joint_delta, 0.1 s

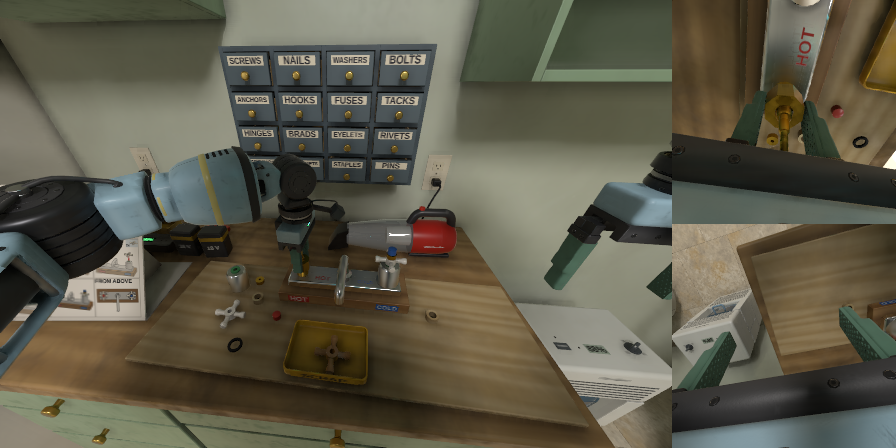R joints 140 58 -88 109 -68 108 -126, 424 -301 245, -1 0 -100, 0 100 0, 110. L joints 124 25 -97 79 99 -89 140, 573 142 98, 0 1 -100, -100 6 0, 37. Torso joints 433. Base. Head 7 32. Camera 188 11 455, 84 10 -54, 12 -99 0

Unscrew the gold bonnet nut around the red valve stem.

R501500501500500501500500 L511499485504508510643515 B500500500
